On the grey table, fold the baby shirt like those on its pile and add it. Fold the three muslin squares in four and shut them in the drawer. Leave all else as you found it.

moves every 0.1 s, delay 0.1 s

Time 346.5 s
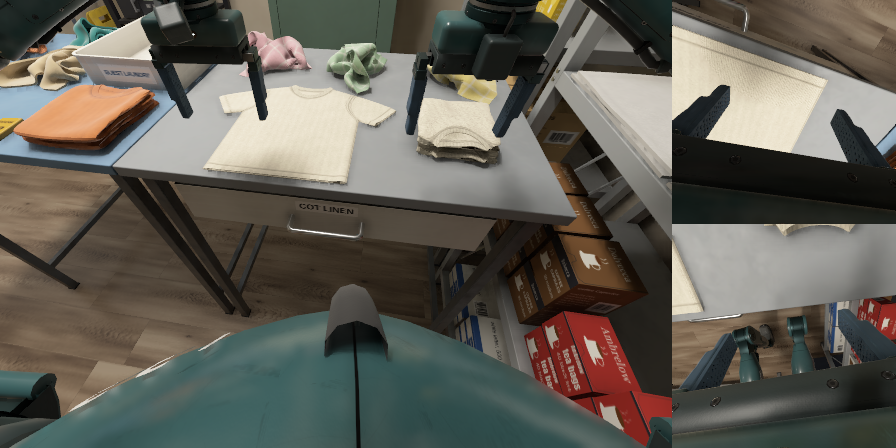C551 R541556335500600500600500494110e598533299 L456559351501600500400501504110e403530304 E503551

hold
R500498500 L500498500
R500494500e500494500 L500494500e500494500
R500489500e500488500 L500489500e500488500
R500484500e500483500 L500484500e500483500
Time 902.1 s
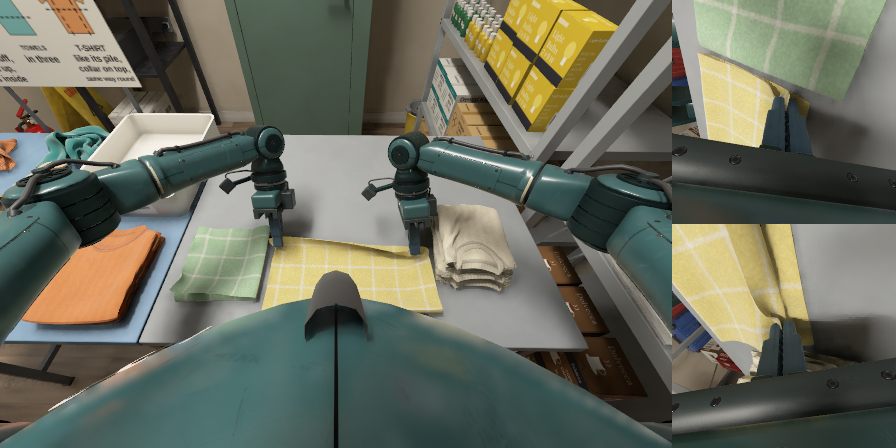C553 R543629328517587454509545589002e587566303 L468629333506587451506549587002e417566304 E500553

R500486485501500502500e516489497 L499486486501500501500e484492497
R499481479502501503500e523482495 L499481481502500501500
R499479476502501503500 L499479479502499500500
R499479474501501503500 L499479478502499500500
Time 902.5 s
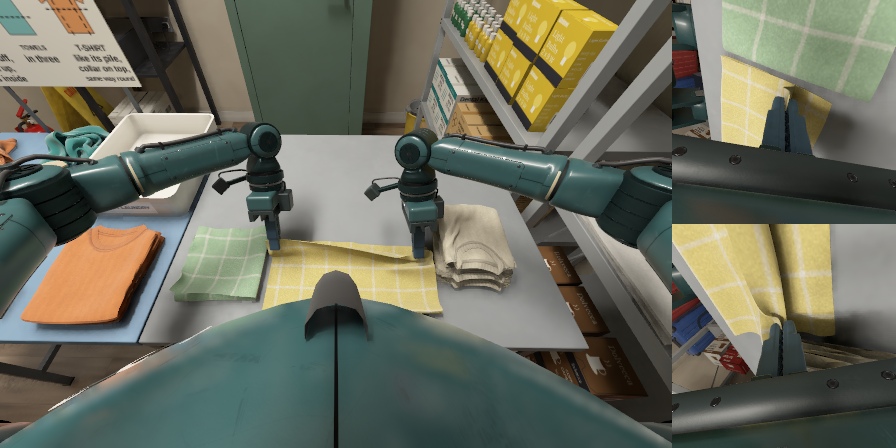C553 R543621319512589457508542590002e595561301 L468621325506589454505546589002e409562302 E500553

R499480474501501503500 L498481477502499500500
R500482474502500503500 L498482476
R500484473502500502500 L499483476502500500500
R499485471502500502500 L499484474502500500500
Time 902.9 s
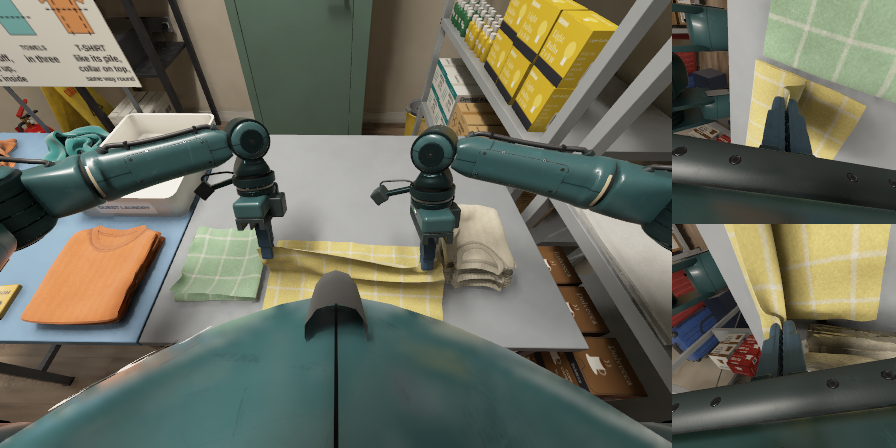C553 R543614308509591460506539592002e603558296 L467613314506590457504542591002e402560298 E500553

R499485470502501502500 L499486473502500500500
R499486472502501502500 L499487474502500500500
R500488475502500502500 L499488477502500500500
R500492481502500502500 L499491483502500500500
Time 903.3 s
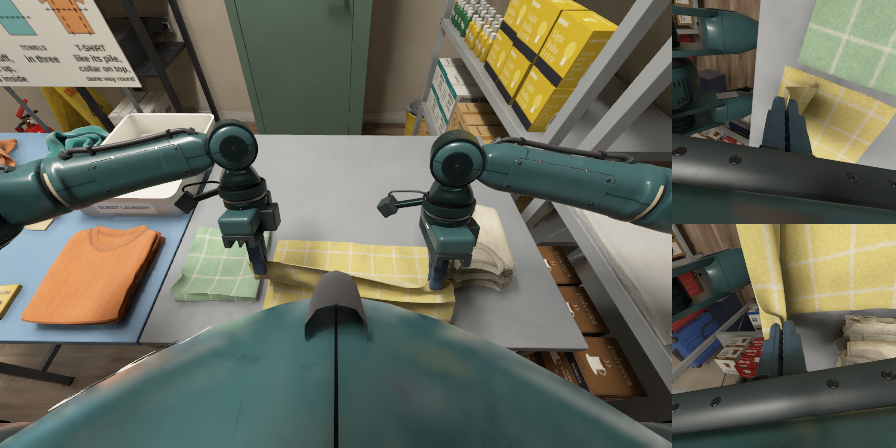C553 R542609298506593464506536593002e609557291 L467609305506592461504539592002e396558295 E500553

R500495488502500502500 L499495490502500500500
R500499497500500500500 L500499497
R501503504498500499500 L500503504498500500500
R501507511497500498500 L500507511496500500500
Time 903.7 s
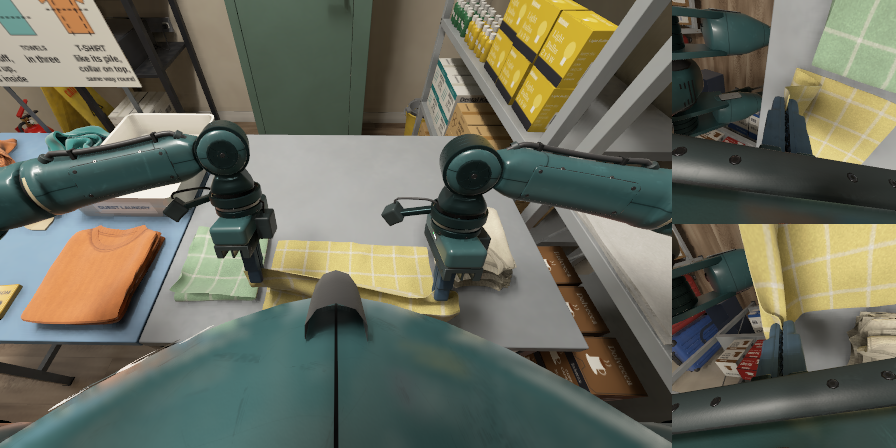C553 R542608295505593464506536593002e610557291 L467608303506592461504539592002e395558294 E500553

R501510515497500497500 L501509515497500500500
R501512518497499497500 L501511517497501500500
R501512519498499497500e490501509 L500513519e510501507
R501513519498500498500e490502508 L500514520498500500500
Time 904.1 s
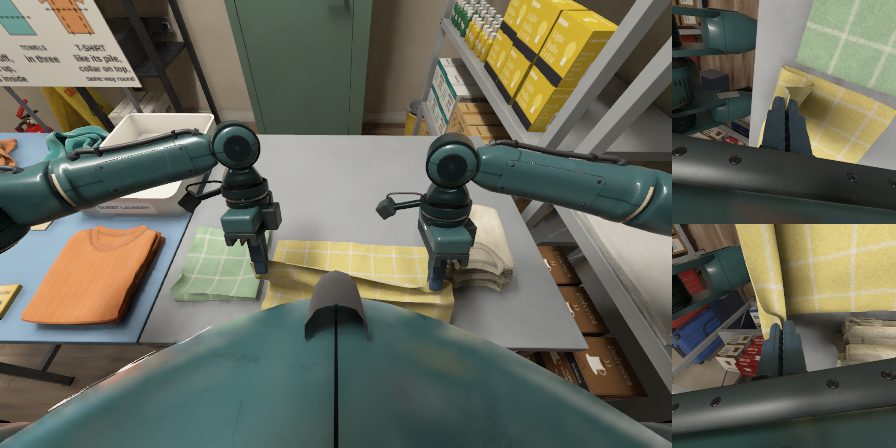C553 R543613302509591460506540592002e606558294 L467612310506590457504543590002e399560296 E500553

R501513519498500498500e489503508 L501513520498500500500
R501515519497500497500 L501514519498500500500
R501515520498499497500 L501515520498501500500
R501517521498499497500 L501517521498501500500
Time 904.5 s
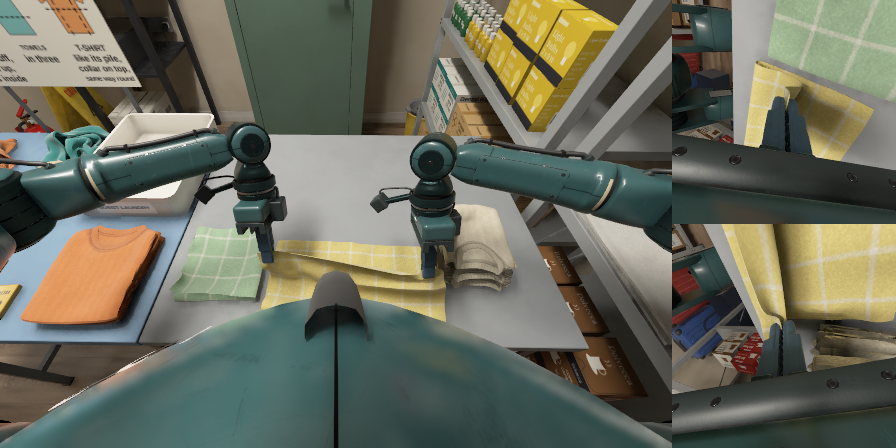C553 R543620312512589456507543590002e601560298 L468619320506588453505547588002e405562300 E500553

R501518522 L501518522498500500500
R500518522499500498500 L501518521499500500500
R500517520499500497500 L500517520499501500500
R500515517499499497500 L500515517499501500500
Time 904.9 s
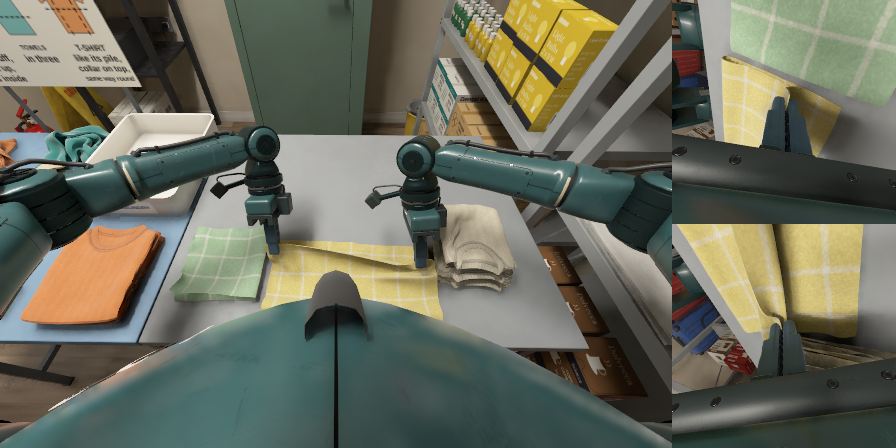C553 R543626320515588454509545589002e593563301 L468626327505587451506549587002e412564303 E500553

R501512513 L501511514
R501507507 L501506508500500500500
R500502502500500500500
hold
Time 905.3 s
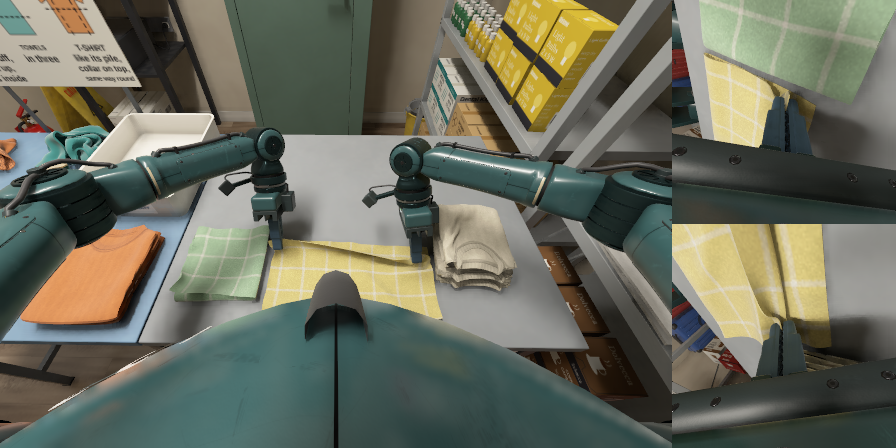C553 R543630324517587454508546589002e590564302 L468629331505587450506549587002e416566304 E500553

R500500500
L500500500
R500503500 L500503500
R500505500 L500505500
R500506501 L500506500
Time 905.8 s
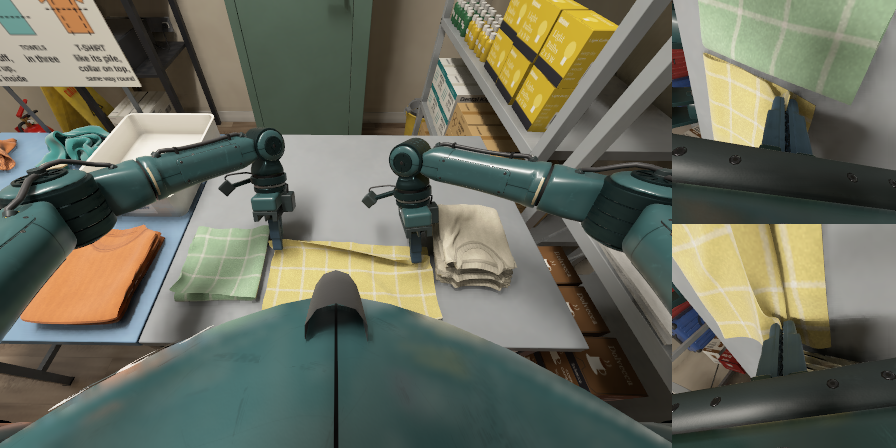C553 R543630324517587454508546589002e589565302 L468630331505587450506549587002e417566304 E500553

R500505501 L499505501
R499503502 L498504501
R498503503 L497504501
R496502505499499500500 L495504501500498501500
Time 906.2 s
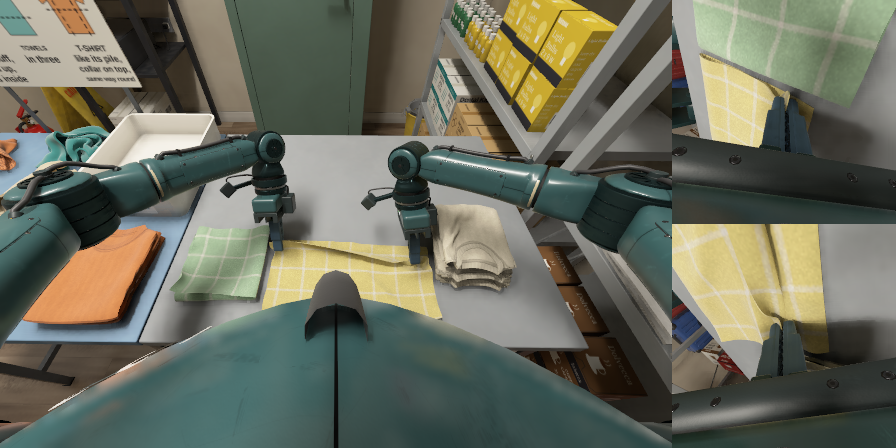C553 R543632325517587454508546589002e588565303 L468631332506586450506550586002e417566304 E500553

R495502506499498501500 L494503501
R494503506500498501500 L493503501501498502500
R494503506500499501500 L492503500501498502500
R495502505500498501500 L493502500500498502500
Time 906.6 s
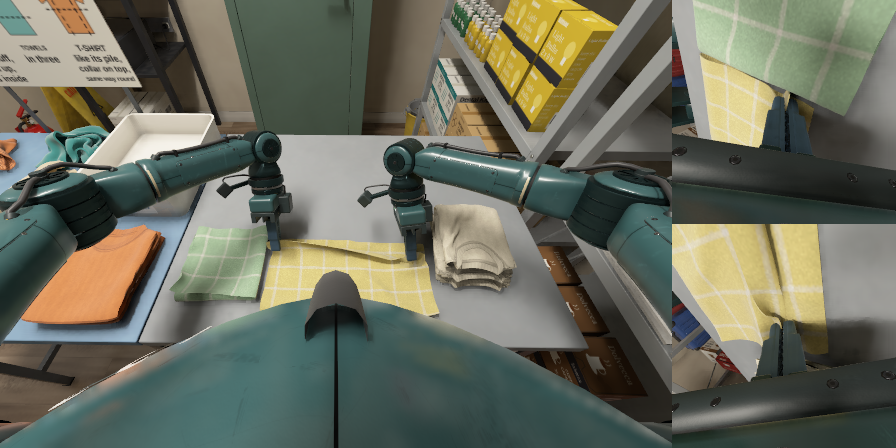C553 R541632327517587453506546588002e585565304 L466631332506587450503550587002e415566303 E500553

R496502504 L494502500
L496502500500499501500
R499502501
hold
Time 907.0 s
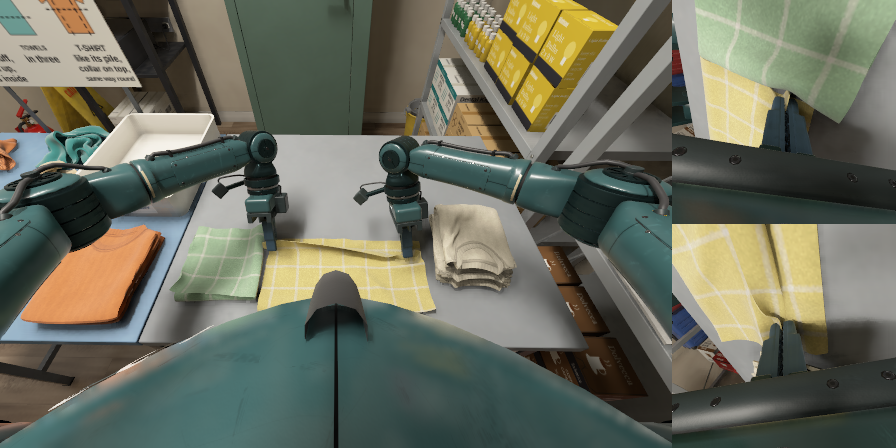C553 R539632328517587454504547588002e584565305 L464631332506586450501550587002e414566303 E500553

hold
R499499500 L499499500
R499496500500500501514 L500496500500500501514
R500496500500500501506 L500496501500500500506
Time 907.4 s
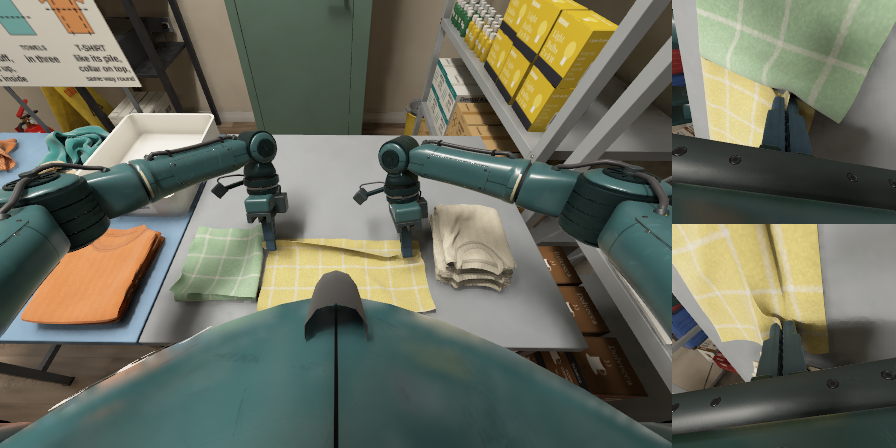C553 R539630328517587454504546588008e584565305 L464630332505587450501550587008e414566303 E500553

R501497500500500500507 L501497500500500500507
R500498500 L501498500
hold
hold
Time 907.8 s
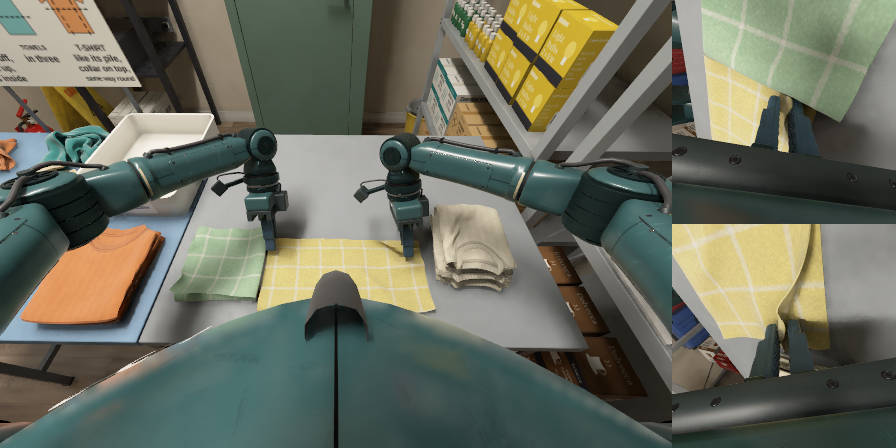C553 R539630328517587454504546588010e584564305 L464629332505587450501550587011e414566303 E500553

R500500500500500500505 L500500500500500500505
hold
R500499502 L500499501
R500498506501500500500 L500498505501500500500
